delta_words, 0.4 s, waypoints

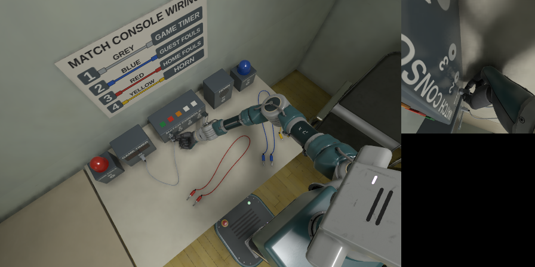R -181 1001 381, -100 3 -4, 3 100 -3, 0, tips 14 36 123, 16 57 125, 7 45 63, -10 43 56, -22 42 51. Base. Camera 1042, -4 92 38, 100 4 0

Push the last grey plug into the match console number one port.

R left 6 up 3 away 10 tipaway 0 close 1t506527488i506472486m500500500r500500500l500500500 B500500500
